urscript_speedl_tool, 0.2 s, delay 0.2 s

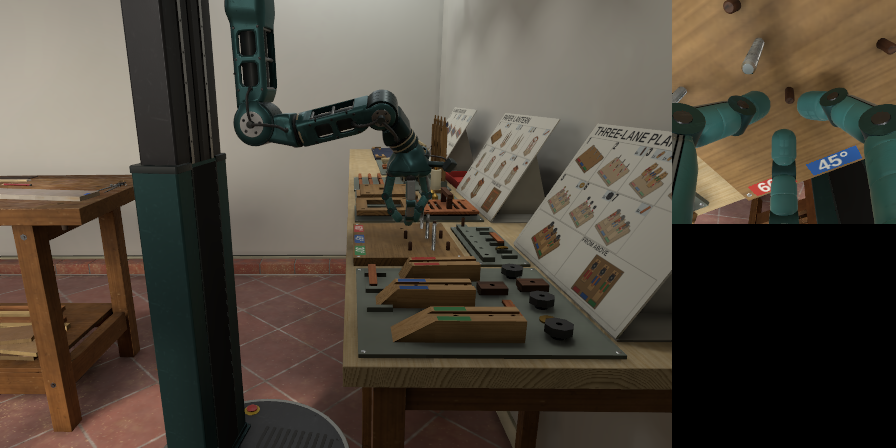R 154 259 999, 0 100 0, -88 0 -47, 23, tips 0 -20 153, 17 10 152, -17 10 153. Base. Camera 321, 0 26 96, 100 1 0

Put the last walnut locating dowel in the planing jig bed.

speedl(in_tool([-0.015, -0.196, -0.034, 0.00, 0.00, 0.00]), a=5)
rq_move(215)
set_thumb([0.000, 0.000, 0.000])
set_index([0.000, 0.000, 0.000])
set_middle([0.000, 0.000, 0.000])
set_base([0.000, 0.000, 0.00])
